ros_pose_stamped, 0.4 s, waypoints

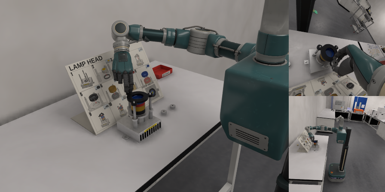R 538 55 180, 1 2 -100, -77 63 1, 17, tips 16 29 123, 24 62 126, 6 60 126, -10 43 56, -22 42 51. Base. Camera -158 661 643, 62 -62 -48, -72 -69 -4
pose: {position: {x: 0.5377, y: 0.0546, z: 0.1800}, orientation: {x: -0.429, y: 0.903, z: 0.007, w: 0.006}}
gripper: {position: 0.0166}
thumb: {thumb_x: 0.0160, thumb_y: 0.0294, thumb_z: 0.1233}
index: {index_x: 0.0243, index_y: 0.0616, index_z: 0.1257}
middle: {middle_x: 0.0055, middle_y: 0.0604, middle_z: 0.1258}
ring: {ring_x: -0.0102, ring_y: 0.0429, ring_z: 0.0557}
little: {little_x: -0.0220, little_y: 0.0419, little_z: 0.0507}
base: {forward: 0.0000, left: 0.0000, turn_left: 0.000}

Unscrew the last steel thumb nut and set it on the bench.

pose: {position: {x: 0.5387, y: 0.0543, z: 0.1809}, orientation: {x: -0.625, y: 0.781, z: 0.003, w: 0.005}}
gripper: {position: 0.0017}
thumb: {thumb_x: 0.0139, thumb_y: 0.0494, thumb_z: 0.1163}
index: {index_x: 0.0209, index_y: 0.0465, index_z: 0.1199}
middle: {middle_x: 0.0053, middle_y: 0.0455, middle_z: 0.1187}
ring: {ring_x: -0.0102, ring_y: 0.0428, ring_z: 0.0558}
little: {little_x: -0.0216, little_y: 0.0419, little_z: 0.0506}
base: {forward: 0.0002, left: 0.0001, turn_left: 0.001}
